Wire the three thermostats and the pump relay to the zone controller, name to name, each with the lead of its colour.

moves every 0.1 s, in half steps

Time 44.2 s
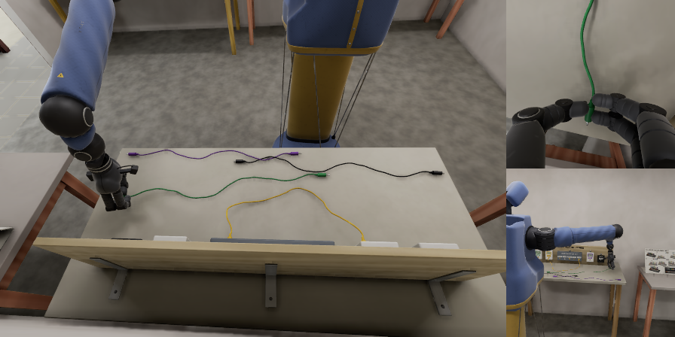C556 R381670339484599496522500402003t500486658i515511659m485512660e398547445

Rt500516490i500488494
hold
R503492504
R503492504
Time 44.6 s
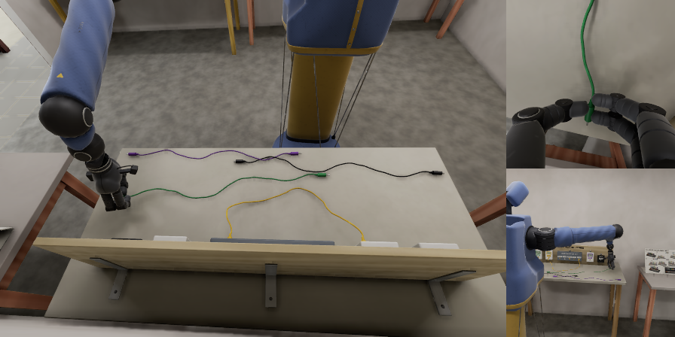C556 R381670339484599496522500402003t500486658i515511659m485512660e398547446

hold
hold
R527484500494490504500
R554470495488478505500e486486529
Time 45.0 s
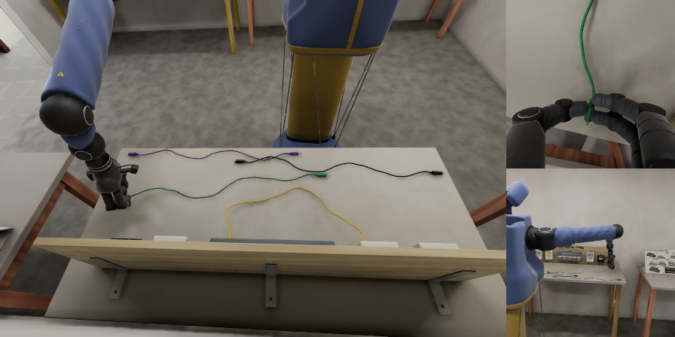C556 R383669339484599494525498403003t500486658i515511659m485512660e397547448

R572460493485472508500e485484531
R585460490484470510500t500518489i500487493m500483491e486490529
R589468490484468510500t500520486i500485491m500481489e489490528
R594472486484466510500t500522485i500483490m500479488
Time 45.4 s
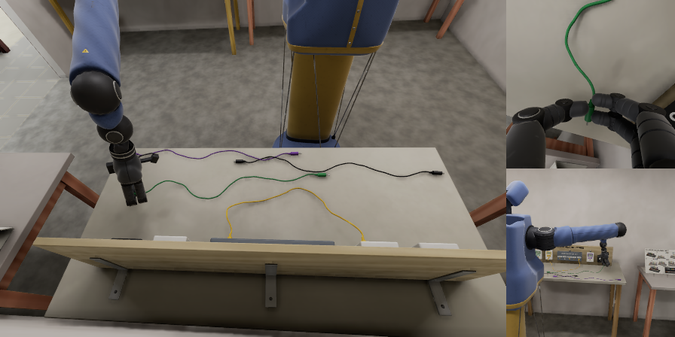C556 R400661336480596479546490412003t500486658i515511659m485512660e393542455

R597478487486466511500
R601482485488466510500t500520486i500485491m500481489
R607490485491464509500t500523484i500483490m500479487e507496486
R610494485494464508500t500522485i500484491m500480488e512492475
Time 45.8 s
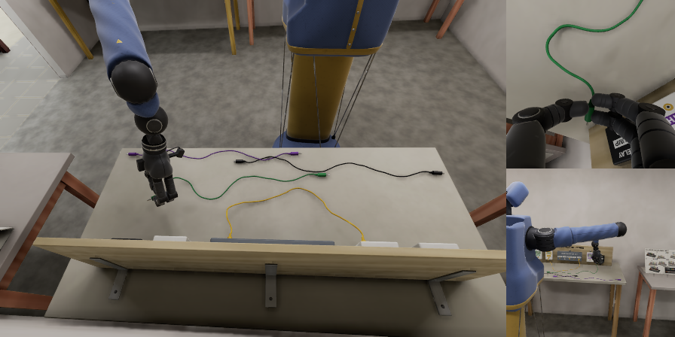C556 R422658333480591465568488428003t500486658i515510659m485512661e394541455

R611494483498464508500t500519488i500487493m500483490
R609494482501464507500t500517490i500488494m500484492
R609494482505466507500t500517489m500484491e533490442
R609492482510466507500i500488493e538486436
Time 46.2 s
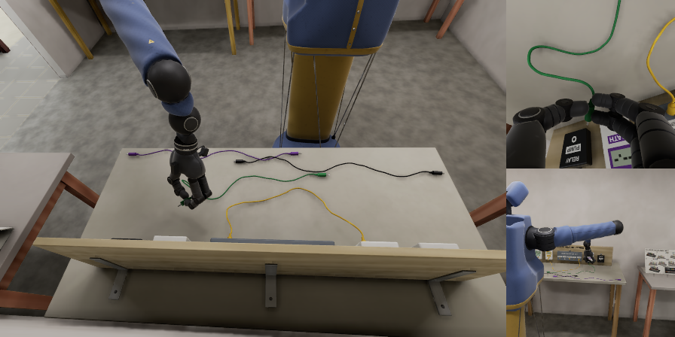C556 R445657329484591461585493449003t500486659i515511660m485512661e399539444

R612492481513466506500e546486429
R606494483515466505500e555482424
R603492481518466504500e560482422
R599492479520468505500t500518488i500487492m500483490e565486421
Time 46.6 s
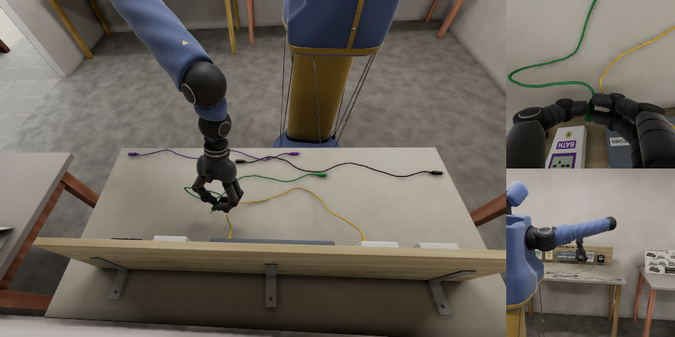C556 R468656325489594468596502472003t500486659i515511660m485512661e411534428

R594498472522470504500t500517489i500488493m500484491e578488413
R585504463524472505500
R568510447524470505500
R552518434522472504500t500518488i500487492m500483490
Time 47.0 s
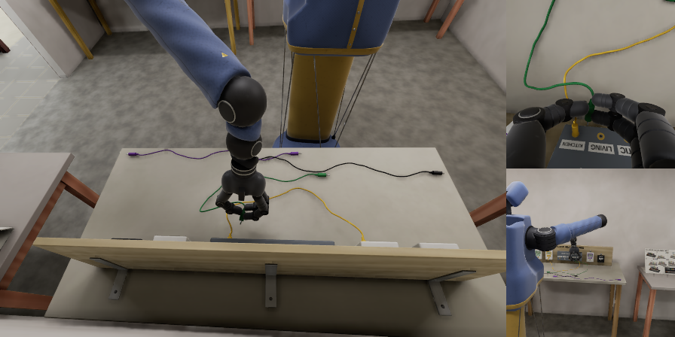C556 R487658316491598482600508496003t500486659i515511660m485512661e430532409

R528518438514480503500t500520486i500485491m500481489
R512514452508490502500t500522485i500483490m500479488
R500506478502496501500t500523483i500482489m500478487
Rt500522485i500484490m500479488
